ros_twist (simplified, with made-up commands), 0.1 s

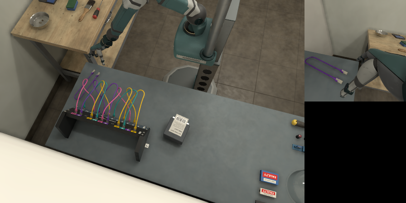R 622 326 932, 3 53 -85, 98 -18 -7, 71, tips 15 -12 123, 15 106 124, 7 43 74. Base. Camera -18 934 2090, 16 -35 -93, -95 -30 -5

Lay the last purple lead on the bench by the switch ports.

twist: {linear: {x: -0.001, y: 0.003, z: -0.079}, angular: {x: 0.09, y: -0.01, z: 0.01}}
gripper: {position: 0.063}
thumb: {thumb_x: 0.000, thumb_y: 0.125, thumb_z: 0.016}
index: {index_x: -0.001, index_y: -0.072, index_z: 0.021}
middle: {middle_x: 0.000, middle_y: 0.000, middle_z: 0.000}
cmd_vel: {linear: {x: 0.000, y: 0.000}, angular: {z: 0.00}}
